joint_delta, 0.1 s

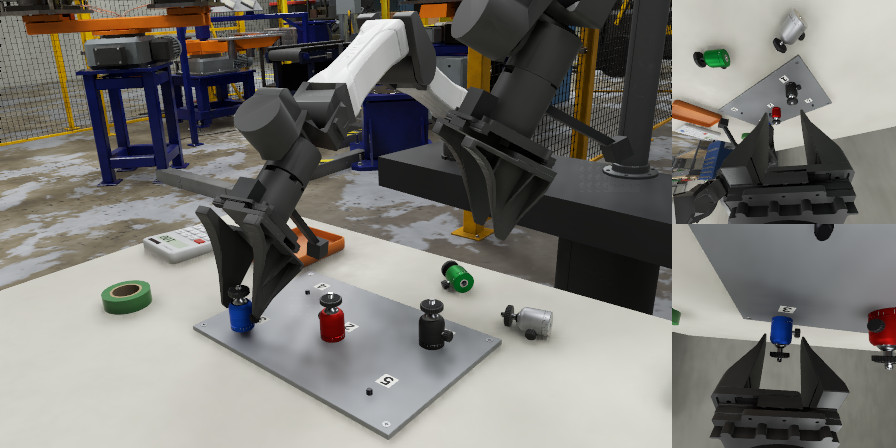R joints 20 66 47 16 93 3, 694 -77 41, 75 22 -63, -27 96 1, 47. L joints 24 25 86 39 90 0, 483 108 132, 45 -21 -87, 41 91 -1, 44. Camera 973 473 354, -57 -75 -34, -78 62 -5

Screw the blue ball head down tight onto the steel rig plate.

R456515449552299337500
